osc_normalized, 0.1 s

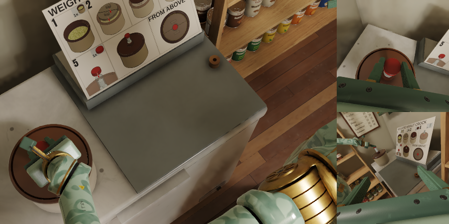R 349 -224 1178, 39 90 -21, 88 -43 -19, 110. L 456 571 1113, 73 14 -67, 19 -98 0, 38. Base. Camera -6 522 2133, 34 -23 -91, -52 -85 2

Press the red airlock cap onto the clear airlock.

[0.000, 0.000, 0.000, 0.000, 0.000, 0.000, -1.00, 0.000, -0.001, -0.006, -0.003, -0.006, 0.000, -0.08, 0.000, 0.000, 0.000]
